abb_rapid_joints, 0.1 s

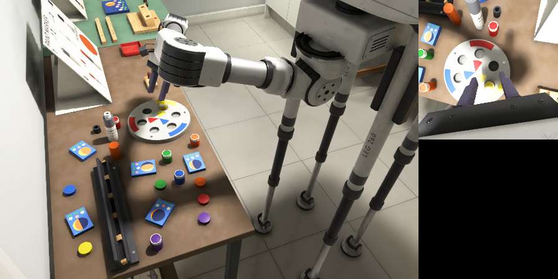R joints 10 109 99 114 95 92 45, 515 -393 845, 43 8 -90, 20 -98 1, 48. Torso joints 543. Base. Camera 870 481 1534, -39 -60 -70, -84 54 1
MoveAbsJ [10.1,109.2,99.2,114.4,94.6,91.9,44.9], vmax, fine, tool0;
g_MoveTo 47.7;
Set_torso [543.4];
Set_base [0.0,0.0,0.0];

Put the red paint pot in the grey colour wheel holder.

MoveAbsJ [7.5,107.9,97.7,107.9,94.1,92.8,50.0], vmax, fine, tool0;
Set_base [-0.1,0.0,0.0];
